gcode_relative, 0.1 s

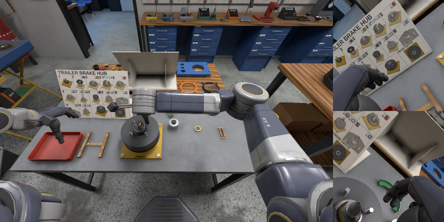R 465 89 215, 0 -1 -100, 99 11 0, 50, tips 15 15 125, 24 79 126, 7 79 125, -10 40 66, -21 39 60. L 389 395 239, 0 0 -100, -100 0 0, 96, tips 15 12 123, 21 -106 124, 4 -106 125, -13 -107 122, -28 -104 102. Base. Head 0 50. Camera 110 2 675, 64 0 -77, 0 -100 0

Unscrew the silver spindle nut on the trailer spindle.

T1 G91 G1 X-2.3 Y11.6 Z-2.3 A0.4 B0.1 C1.4 S49.8
